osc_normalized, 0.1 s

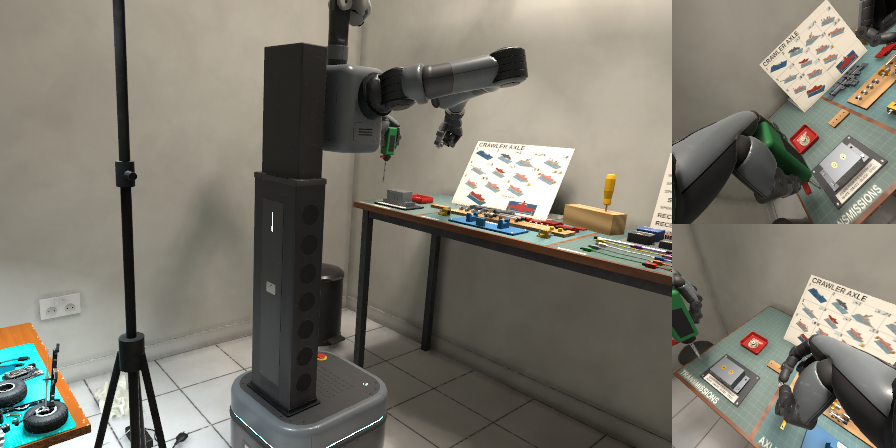R 500 -68 1046, -22 36 -91, 97 17 -17, 0, tips 16 35 108, 24 53 109, 6 45 65, -13 42 58. L 501 174 1039, 1 0 -100, -98 19 -1, 35, tips 18 -18 123, 26 -70 124, 6 -69 125, -16 -87 121. Base. Camera -991 -1178 1135, 66 72 -21, 75 -66 5

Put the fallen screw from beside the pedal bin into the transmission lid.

[-0.019, 0.082, 0.026, 0.097, 0.054, 0.025, 1.00, 0.000, 0.000, 0.000, 0.000, 0.000, 0.000, 0.000, 0.000, 0.000, 0.000, 0.000, 0.000, -0.002, -0.004, 0.003, 0.000, 0.000, 0.000, 0.58, 0.000, 0.000, 0.000, 0.000, 0.000, 0.000, 0.000, 0.000, 0.000, 0.000, 0.000, 0.000, 0.000, 0.000, 0.000]
